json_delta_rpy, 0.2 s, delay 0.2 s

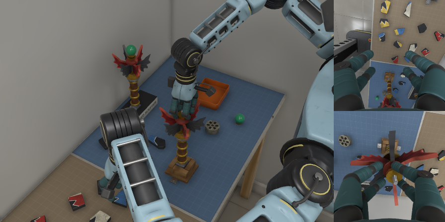R 464 -52 287, 0 0 -100, -12 99 0, 14, tips 18 -19 131, 19 11 129, -19 21 131, -19 -15 130. L 403 330 371, 0 0 -100, 99 15 0, 56, tips 18 36 131, 19 -36 131, -19 -36 131, -19 36 131. Base. Camera 75 723 1107, 37 -63 -68, -87 -50 0

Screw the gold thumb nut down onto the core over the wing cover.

{"right": {"grip": 0.28, "index": {"index_x": 0.0, "index_y": -5.0, "index_z": 0.2}, "middle": {"middle_x": 0.0, "middle_y": -2.4, "middle_z": 0.0}, "ring": {"ring_x": 0.0, "ring_y": 2.5, "ring_z": 0.7}}}
